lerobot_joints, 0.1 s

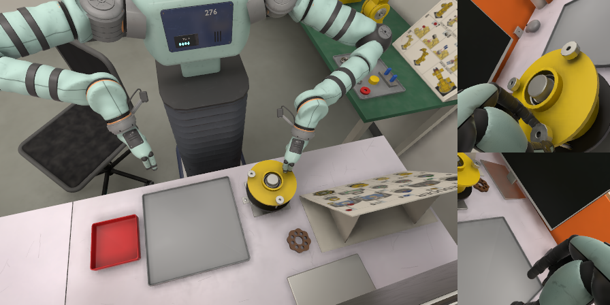R joints 76 86 -80 144 66 -67 89, 379 -198 246, 0 0 -100, 94 35 0, 20, tips 13 17 104, 13 62 106, 6 37 62. L joints 44 69 -60 124 58 -60 59, 425 194 137, 0 1 -100, -86 52 1, 8, tips 13 -26 104, 12 -57 105, 6 -37 57. Torso joints 283. Base. Camera 732 -68 832, -49 12 -86, 23 97 1
{"right_j1.pos": 75.6, "right_j2.pos": 85.8, "right_j3.pos": -80.1, "right_j4.pos": 143.9, "right_j5.pos": 65.5, "right_j6.pos": -66.7, "right_j7.pos": 89.0, "right_grip.pos": 25, "right_thumb_x.pos": 12.8, "right_thumb_y.pos": 16.9, "right_thumb_z.pos": 103.9, "right_index_x.pos": 13.2, "right_index_y.pos": 61.8, "right_index_z.pos": 105.8, "right_middle_x.pos": 5.6, "right_middle_y.pos": 36.8, "right_middle_z.pos": 62.1, "left_j1.pos": 44.4, "left_j2.pos": 68.9, "left_j3.pos": -59.9, "left_j4.pos": 123.7, "left_j5.pos": 58.2, "left_j6.pos": -59.8, "left_j7.pos": 58.8, "left_grip.pos": 10, "left_thumb_x.pos": 13.2, "left_thumb_y.pos": -26.1, "left_thumb_z.pos": 103.9, "left_index_x.pos": 12.3, "left_index_y.pos": -57.0, "left_index_z.pos": 105.0, "left_middle_x.pos": 5.6, "left_middle_y.pos": -37.0, "left_middle_z.pos": 56.7, "t1.pos": 282.6, "forward.pos": 0.0, "left.pos": 0.0, "turn_left.pos": 0.0}

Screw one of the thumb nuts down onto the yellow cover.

{"right_j1.pos": 75.7, "right_j2.pos": 85.8, "right_j3.pos": -80.1, "right_j4.pos": 143.9, "right_j5.pos": 65.5, "right_j6.pos": -66.8, "right_j7.pos": 89.0, "right_grip.pos": 25, "right_thumb_x.pos": 13.0, "right_thumb_y.pos": 17.4, "right_thumb_z.pos": 104.0, "right_index_x.pos": 13.2, "right_index_y.pos": 61.7, "right_index_z.pos": 105.8, "right_middle_x.pos": 5.6, "right_middle_y.pos": 36.8, "right_middle_z.pos": 62.2, "left_j1.pos": 51.5, "left_j2.pos": 72.1, "left_j3.pos": -66.9, "left_j4.pos": 116.4, "left_j5.pos": 82.1, "left_j6.pos": -43.3, "left_j7.pos": 13.4, "left_grip.pos": 0, "left_thumb_x.pos": 13.8, "left_thumb_y.pos": -37.5, "left_thumb_z.pos": 100.5, "left_index_x.pos": 14.4, "left_index_y.pos": -42.9, "left_index_z.pos": 101.1, "left_middle_x.pos": 5.5, "left_middle_y.pos": -37.0, "left_middle_z.pos": 55.6, "t1.pos": 282.6, "forward.pos": 0.0, "left.pos": 0.0, "turn_left.pos": 0.0}
